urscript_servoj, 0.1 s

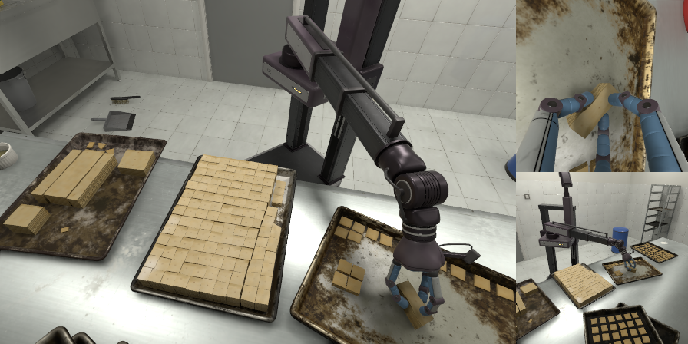R joints -67 193 193 0 -54 60, 431 894 46, 23 55 -81, 95 3 30, 29, tips 0 -23 146, 16 10 145, -20 14 146. Torso joints 584. Camera 834 872 647, -39 -57 -72, -84 55 2
servoj([-1.1683, 0.193, 0.193, -0.0013, -0.9360, 1.0478])
rq_move(204)
set_thumb([0.000, -0.023, 0.146])
set_index([0.016, 0.010, 0.145])
set_middle([-0.020, 0.014, 0.146])
set_torso([0.584])

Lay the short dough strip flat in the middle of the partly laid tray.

servoj([-1.1683, 0.193, 0.193, -0.0015, -0.9376, 1.0480])
rq_move(206)
set_thumb([0.000, -0.023, 0.145])
set_index([0.019, 0.012, 0.145])
set_middle([-0.020, 0.012, 0.145])
